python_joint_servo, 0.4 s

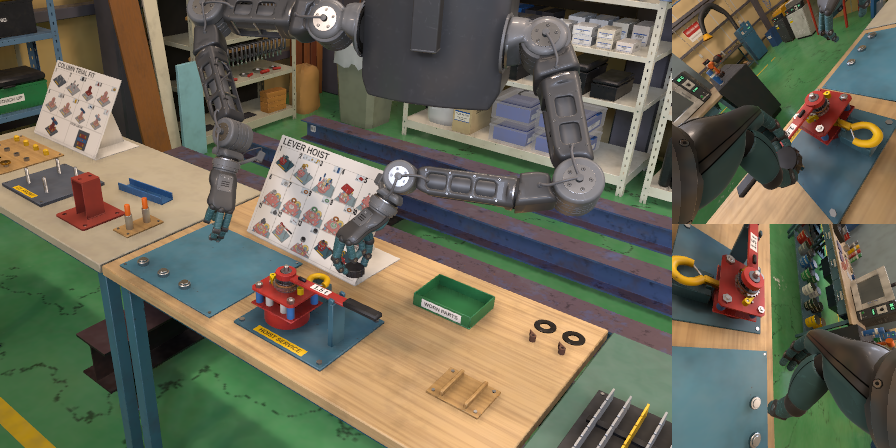R joints 27 94 -73 127 24 -37 31, 342 -420 180, -1 -41 -91, 83 50 -23, 57, tips 15 11 124, 23 83 126, 6 83 126, -10 40 66. L joints 42 27 -86 114 16 -65 51, 361 -58 171, -1 1 -100, -76 65 2, 35, tips 15 -21 124, 24 -69 125, 7 -72 125, -10 -42 56. Torso joints 608. Base. Camera 1581 371 947, -83 -32 -46, -37 93 2
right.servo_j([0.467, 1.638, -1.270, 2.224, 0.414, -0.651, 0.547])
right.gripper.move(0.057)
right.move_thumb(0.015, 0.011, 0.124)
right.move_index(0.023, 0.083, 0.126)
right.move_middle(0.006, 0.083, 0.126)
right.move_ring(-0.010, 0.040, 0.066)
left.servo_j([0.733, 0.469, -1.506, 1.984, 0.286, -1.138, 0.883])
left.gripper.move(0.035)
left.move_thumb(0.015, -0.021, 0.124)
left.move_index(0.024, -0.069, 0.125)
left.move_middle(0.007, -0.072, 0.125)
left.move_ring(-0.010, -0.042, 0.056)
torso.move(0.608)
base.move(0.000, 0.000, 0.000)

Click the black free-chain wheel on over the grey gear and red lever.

right.servo_j([0.467, 1.638, -1.270, 2.224, 0.414, -0.650, 0.547])
right.move_ring(-0.010, 0.041, 0.065)
left.servo_j([0.836, 0.205, -1.529, 1.732, 0.454, -1.057, 0.690])
left.gripper.move(0.020)
left.move_thumb(0.017, -0.049, 0.116)
left.move_index(0.022, -0.057, 0.122)
left.move_middle(0.006, -0.057, 0.120)
left.move_ring(-0.010, -0.041, 0.057)
